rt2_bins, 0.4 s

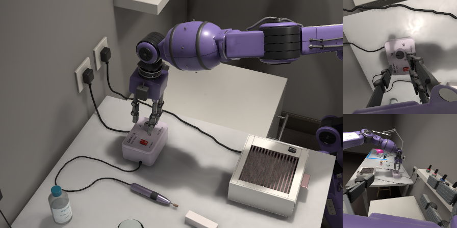R 489 -96 1162, 28 93 -23, 96 -29 -3, 128. L 654 497 873, 9 10 -99, -99 -5 -9, 44. Camera 172 1503 1932, 27 -68 -68, -93 -37 0

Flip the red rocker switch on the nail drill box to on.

0 128 128 128 128 128 128 0 133 155 136 171 104 100 215
